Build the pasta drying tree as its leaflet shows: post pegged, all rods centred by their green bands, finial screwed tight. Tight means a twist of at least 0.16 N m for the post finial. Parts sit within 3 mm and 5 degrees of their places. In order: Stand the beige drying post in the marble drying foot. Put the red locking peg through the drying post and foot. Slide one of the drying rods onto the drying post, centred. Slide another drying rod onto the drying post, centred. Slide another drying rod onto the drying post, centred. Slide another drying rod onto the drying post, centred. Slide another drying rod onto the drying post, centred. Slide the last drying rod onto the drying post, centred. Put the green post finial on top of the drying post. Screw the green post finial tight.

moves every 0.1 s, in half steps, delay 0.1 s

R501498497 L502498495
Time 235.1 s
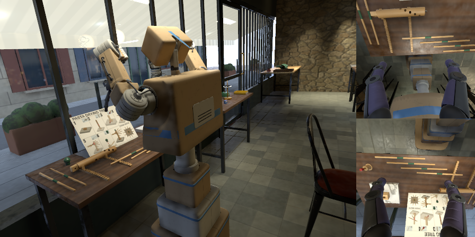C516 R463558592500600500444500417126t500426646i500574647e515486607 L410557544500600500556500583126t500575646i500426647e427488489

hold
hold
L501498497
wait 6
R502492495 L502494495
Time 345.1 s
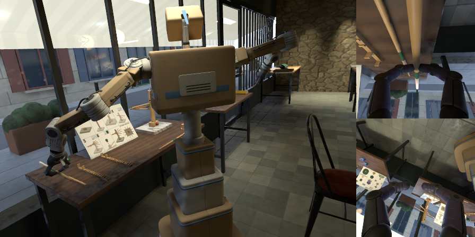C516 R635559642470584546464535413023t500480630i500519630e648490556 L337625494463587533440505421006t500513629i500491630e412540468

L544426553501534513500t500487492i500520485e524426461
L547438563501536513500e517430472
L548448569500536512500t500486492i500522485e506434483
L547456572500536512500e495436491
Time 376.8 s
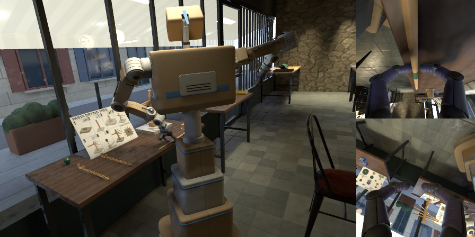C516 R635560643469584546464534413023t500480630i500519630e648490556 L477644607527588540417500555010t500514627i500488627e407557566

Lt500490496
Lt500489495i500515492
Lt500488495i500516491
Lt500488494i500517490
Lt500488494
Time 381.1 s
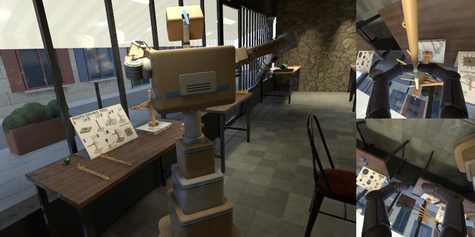C516 R635560643469584546464534413023t500480630i500519630e648490556 L477568642492583556428534439006t500511630i500489630e438482593

L485498513
L486498512
L485498511
L487498510
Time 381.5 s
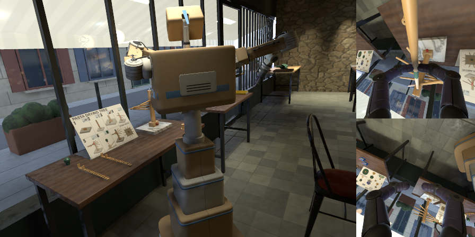C516 R635560643469584546464534413023t500480630i500519630e648490555 L474568646493583555428534439006t500511630i500489630e435482593

L490496506
Lt500492495i500513492
Lt500491495i500515491
L492498502t500489493i500517489
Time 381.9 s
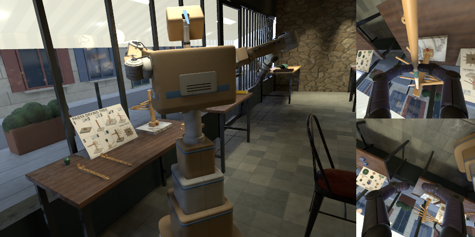C516 R635560643469584546464534413023t500480630i500519630e648490556 L473568647493583555428534439007t500512630i500489630e434483593

L494498501t500487492i500520487
L498498497t500486491i500521485
L503498489
L509496483
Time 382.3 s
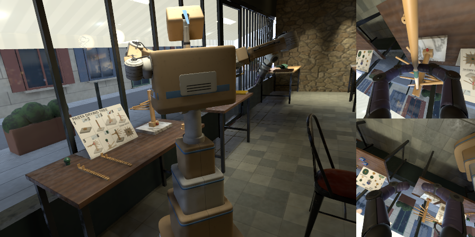C516 R635560643469584546464534413023t500480630i500519630e648490556 L473568646493583555428534439006t500511630i500489630e434483593

L511496482t500489493i500517489
L507496487t500493496i500512493
L503498494t500494496i500511494
hold
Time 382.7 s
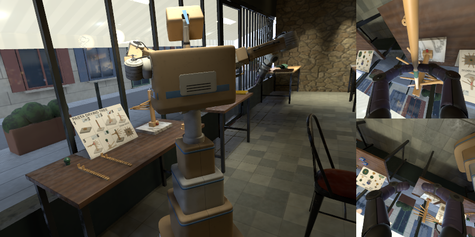C516 R635560643469584546464534413023t500480630i500519630e648490556 L475568644493583556428534439006t500511630i500489630e435482593

hold
L496496497501498502500
L495496498
L491496505
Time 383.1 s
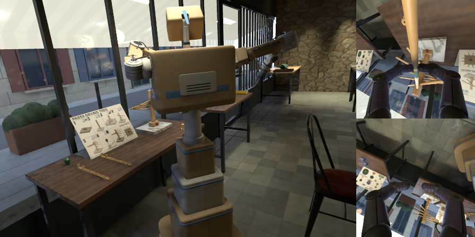C516 R635560643469584546464534413023t500480630i500519630e648490556 L475568644492583556429534439006t500512630i500489630e436482593

L487496510
L485498513502500499500
L485498511
L491496505e501496497
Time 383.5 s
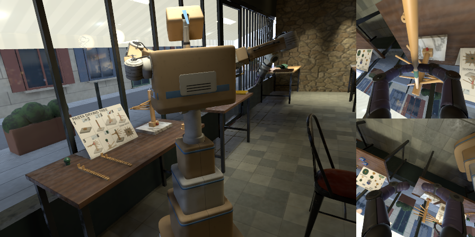C516 R635560643469584546464534413023t500480630i500519630e648490555 L472568647492582556429534439006t500512630i500489630e434483593

hold
hold
hold
L487498510
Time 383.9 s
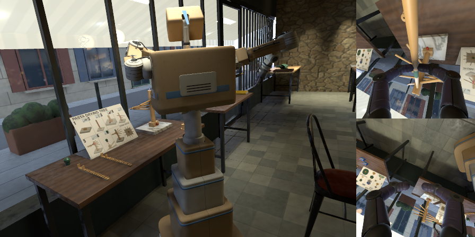C516 R635560643469584546464534413023t500480630i500519630e648491555 L472568648492582556429535439006t500512630i500489630e434482593

L474498524
L462498538
L452498550
L447496557
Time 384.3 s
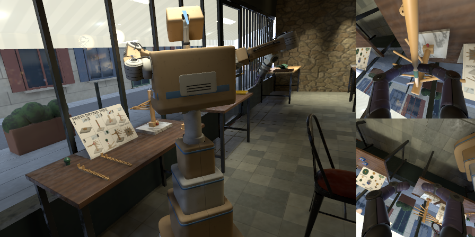C516 R635560643469584546464534413023t500480630i500519630e648491555 L466568655492582556429534439006t500511630i500489630e431484593

L448496554t500492495i500513492
L448496554t500491494i500515490e489510501
L450496554t500490493i500517488e497510504
L448496554t500488492i500519487e501516506
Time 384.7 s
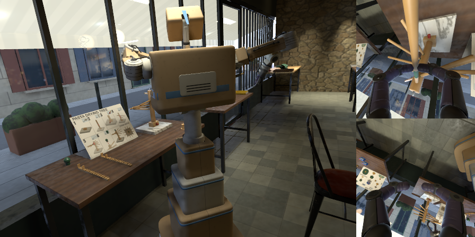C516 R635560643469584546464534413023t500480630i500519630e648490555 L454568668492583556429534439006t500511630i500489630e426487593

L449498552t500487491i500521485
L457496545t500486490i500521484
L463496537
L475498525
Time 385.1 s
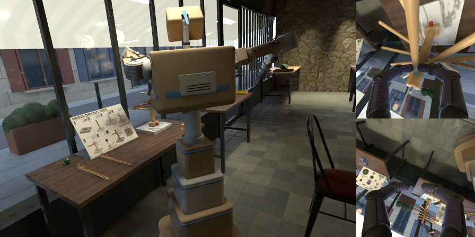C516 R635560643469584546464534413023t500480630i500519630e648491555 L444568679492583556429534439006t500511630i500489630e426490594

L482496517t500488491i500520486
Lt500491495i500515491
Lt500494496i500511493
L498498497
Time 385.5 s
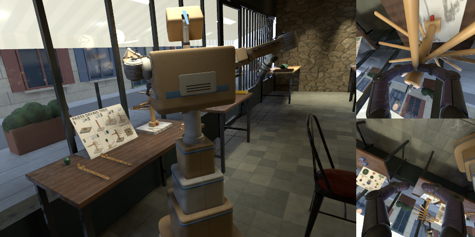C516 R635560643469584546464534413023t500480630i500519630e648491555 L441568683492582556429534439006t500511630i500489630e427493595

hold
Lt500495497i500508495
Lt500498499i500503498
Lt500501500i500499500
Lt500504500i500497500
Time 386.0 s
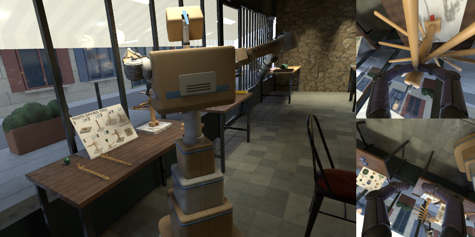C516 R635560643469584546464534413023t500480630i500519630e648491555 L441568683492582556429535439006t500512630i500489630e427493595

Lt500506500i500495500
Lt500508500i500492500
Lt500505500i500495500
Lt500502500i500497501
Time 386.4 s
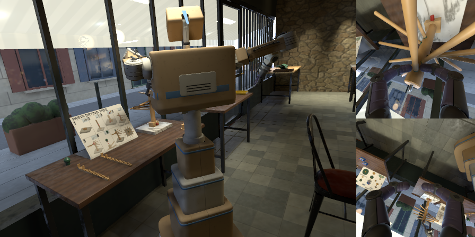C516 R635560643469584546464534413023t500480630i500519630e648491555 L441568683492582556429535439020t500519630i500483630e427493595

hold
hold
L504486486t500505500i500495500
L510474476t500513500i500488500
L512460461t500512500i500488500
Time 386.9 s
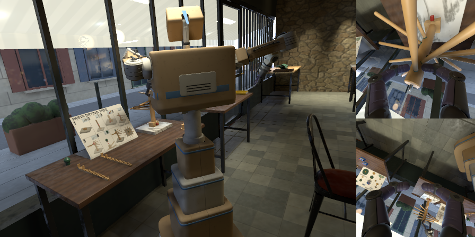C516 R635560643469584546464534413023t500480630i500519630e648491555 L442566682492582556429535439027t500522630i500479631e426490594

L508450445498498501500
L486458425494496501500e467450470
L463472413490494503500
L450484407489494504500
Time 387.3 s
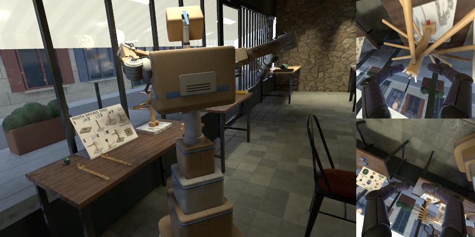C516 R635560643469584546464534413023t500480630i500519630e648491555 L441557668490583555429533437047t500532630i500469631e417480587

L446494404486494503500
L447504401486492503500
L448510403489492504500e458484462
L446512404489492504500
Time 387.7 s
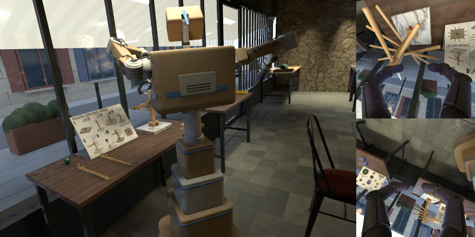C516 R635560643469584546464534413023t500480630i500519630e648491555 L432557651486587548431526432048t500532630i500468631e408477580

L446516404488492502500
L446520409488494502500
L445524410489494504500
L442526409489492504500
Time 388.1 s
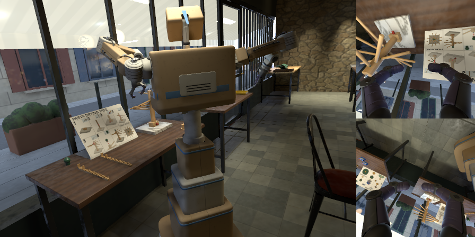C516 R635560643469584546464534413023t500480630i500519630e648491556 L420561630481589541434520427048t500532630i500468631e397475570

L443526411488492502500e460508454
L441528412490494503500e459512447
L442530413490494503500e455522445
L440532414490494503500e455530440
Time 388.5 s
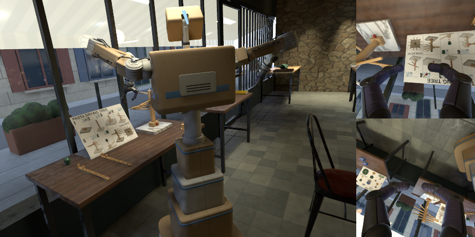C516 R635560643469584546464534413023t500480630i500519630e648491556 L408567611477591534437513423048t500532630i500468631e387478558

L439534415490494503500e456534433
L439534420492496502500e462540428
L438536422492496502500
L436538423492494502500
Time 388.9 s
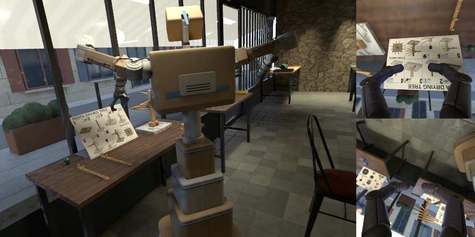C516 R635560643469584546464534413023t500480630i500519630e648490556 L393575591475593527440506420048t500532630i500468631e375489538

L433540425494494501500
L433540430495496503500
L433542430495498503500
L430544434497498502500
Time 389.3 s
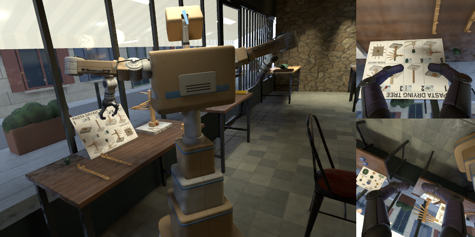C516 R635560643469584546464534413023t500480630i500519630e648491556 L380584577473594522443503418048t500532630i500468631e372502521

L427548436e525566401
L425548441499498503500e528528423
L421546441e526506432
L419548449
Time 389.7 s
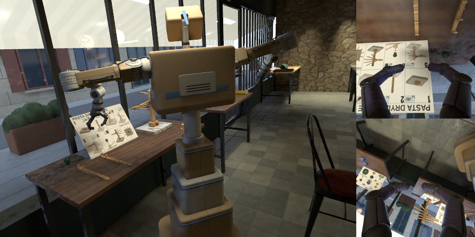C516 R635560643469584546464534413023t500480630i500519630e648491556 L363596562473594519444501417048t500532630i500468631e378515496

L417550455
L417552462
L416552469501500502500
L413556476e480486539
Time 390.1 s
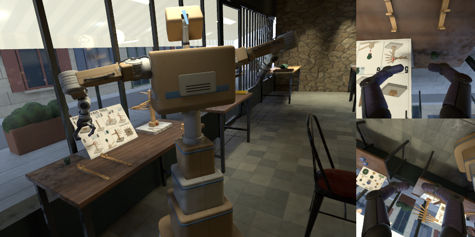C516 R635559642469584546464534413023t500480630i500519630e648491556 L345608552473594519444501417048t500532630i500468631e379515494

L411556484e472482564
L411556493
L416552501
L430542507e489532582
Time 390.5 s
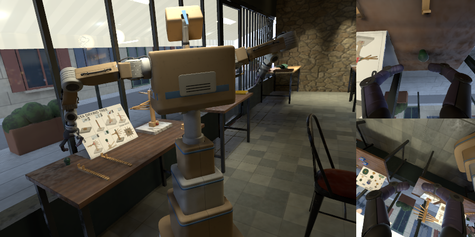C516 R635559643469584546464534413023t500480630i500519630e648491556 L328619548473594519444500417048t500532630i500468631e374514506

L453530510
L480518509
L497504506
hold
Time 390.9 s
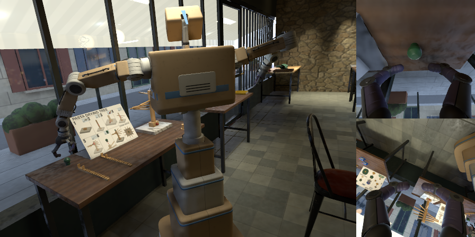C516 R635559643470584546464534413023t500480630i500519630e648491556 L316627549473594519444501417048t500532630i500468631e372520519

hold
L501498502
hold
L500508500
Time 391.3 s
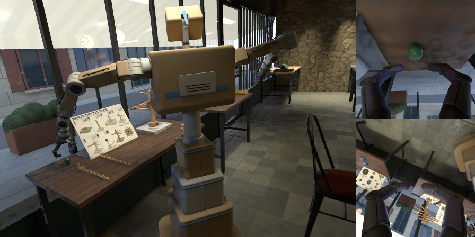C516 R635559643470584546464534413023t500480630i500519630e648491556 L316627549472594519444500417048t500532630i500468631e372520519

L502524499
L503534498
L503534498
L502528499
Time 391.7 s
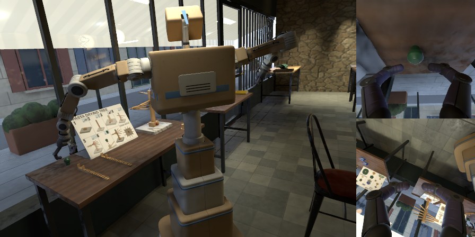C516 R635560643470584546464534413023t500480630i500519630e648491556 L316632549472594519444500417048t500532630i500468631e373524523

L502520499
L502518499
L502518499
L501512497
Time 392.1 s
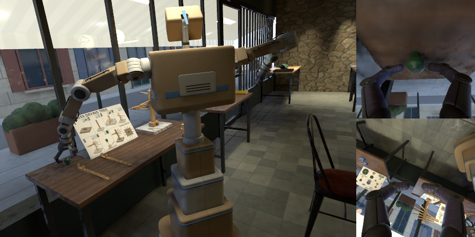C516 R635560643470584546464534413023t500480630i500519630e648491556 L317638549472594519444500417048t500532630i500468631e375531526

L501504497
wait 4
L500496500
hold
hold
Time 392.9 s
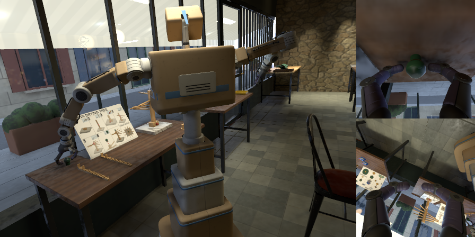C516 R635560643470584546464534413023t500480630i500519630e648491556 L316639549472594519444500417048t500532630i500468631e375532527

L502496499
hold
hold
Lt500496500i500504500
hold
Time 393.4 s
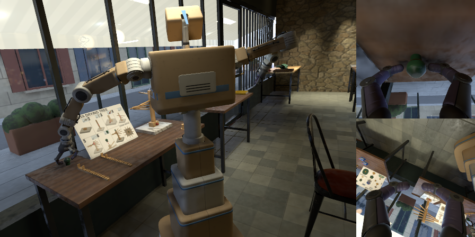C516 R635560643470584546464534413023t500480630i500519630e648491556 L317639549472594519444500417047t500532630i500468631e375532527

Li500505500
Lt500494500i500505500
Li500505500
Li500505500
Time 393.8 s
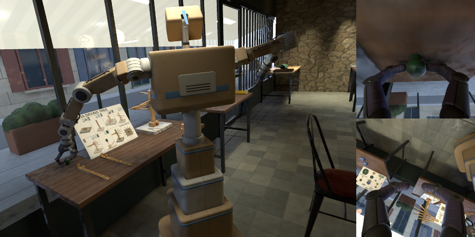C516 R635560643470584546464534413023t500480630i500519630e648491556 L317639549472594519444500417036t500526630i500474631e375532527

Lt500500499i500505498
Lt500494497i500513494
Lt500488494i500521489
Lt500486493i500522488
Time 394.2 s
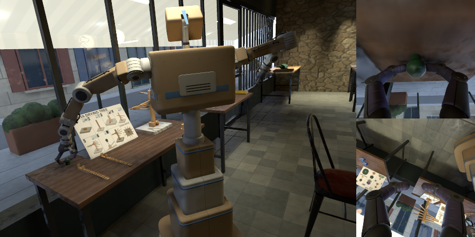C516 R635560643470584546464534413023t500480630i500519630e648491556 L317639549472594519444500417032t500526630i500477630e375532527

Lt500484493i500522489
hold
hold
L502484499
L501464497
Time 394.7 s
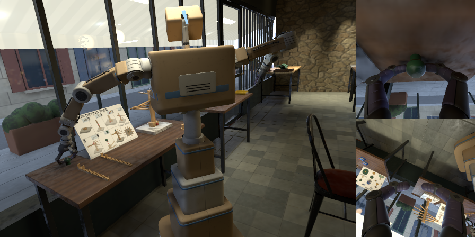C516 R635560643470584546464534413023t500480630i500519630e648491556 L317639549472594519444500417031t500524630i500477630e375532527

L502432495501502502500
L505406493500504500500
L511394491499512498500
L517394493499518498500
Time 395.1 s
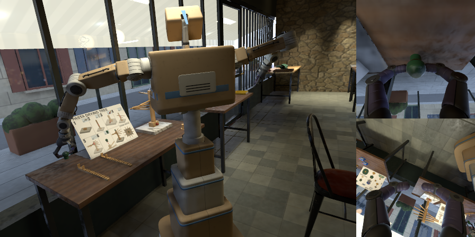C516 R635559643470584546464534413023t500480630i500519630e648491556 L317623549472594520442500419031t500524630i500477630e373516513

L522394494502524499500
L526394497502528499500
L530394499499532498500
L533398502499534498500
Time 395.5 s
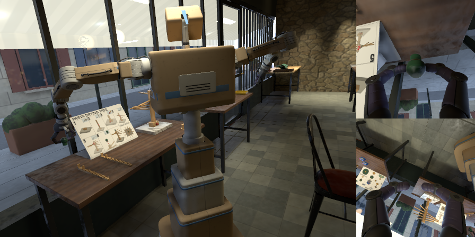C516 R635559643470584546464534413023t500480630i500519630e648491556 L321603548475594525430500429031t500524630i500477630e376511499

L535400505499536498500
L539402508499536498500
L540400510499534498500e507476492
Re500498500 L540402510499532498500e503464498
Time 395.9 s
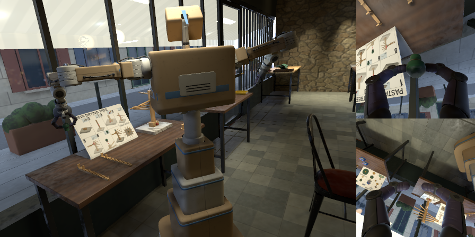C516 R635559643470584546464534413023t500480630i500519630e648490556 L330578549483594531412500453031t500524630i500477630e380507491

L538404511499530498500e501458506
L538404511498528497500e502450508
L536402512499524498500e506434510
L535400513499522498500e513422511
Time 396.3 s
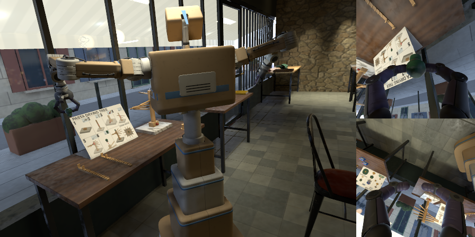C516 R635559643470584546464534413023t500480630i500519630e648491556 L339558551490594532404500472031t500524630i500477630e381495491

L533396514501520497500e520412514
L531400515501516497500e527408519
L526416513501512497500e530416520
L518438511501508497500e526436518
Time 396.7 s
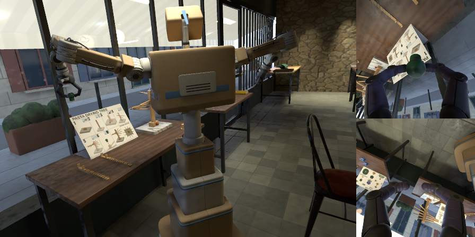C516 R635560643470584546464535413023t500480630i500519630e648491556 L345536554495594533401499485031t500524630i500477630e387476494

L507464505502504499500e515464510
L502488499502502499500
hold
L499498498
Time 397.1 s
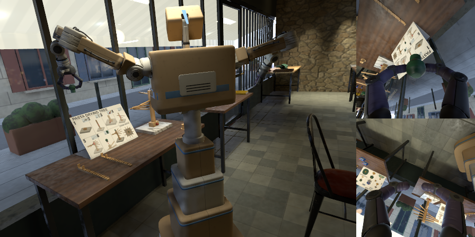C516 R635560643470584546464534413023t500480630i500519630e648490556 L347530555496594533401500488031t500524630i500477630e389472496

hold
B500500499
B503497494
B507492483
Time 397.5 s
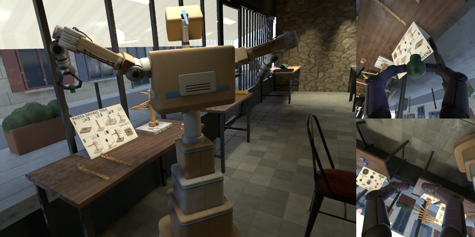C516 R635560642470584546464534413023t500480630i500519630e648490556 L347530556497594533401501488031t500524630i500477630e389472496

B512486471
B518480459
B522475449
B525471440
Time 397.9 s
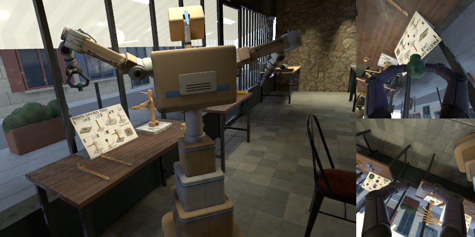C516 R647559638474584548457535417023t500480630i500519630e653490551 L353530576500594534400501497031t500524630i500477630e390472513

B528467432
B530464427
B531463426
B531464426
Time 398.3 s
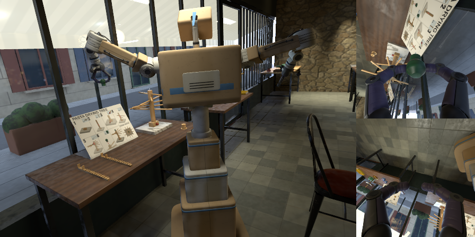C516 R675559625484584552441535427023t500480630i500519630e663490538 L374530623506594533401501517031t500524630i500477630e397472554

B530465428
B528467433
B525471441
B522475449
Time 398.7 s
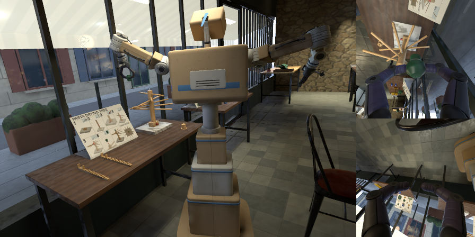C516 R701560604496584555426534442023t500480630i500519630e670490522 L408530669513594531408501538031t500524630i500477630e415472596

B517480459
B513485469
B507492483
hold
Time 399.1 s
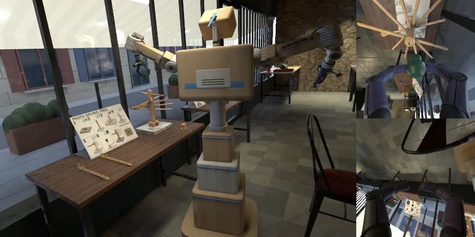C516 R715560588503584555419534452023t500480630i500519630e673490510 L433530692517594529414500550031t500524630i500477630e430472620

hold
hold
hold
hold
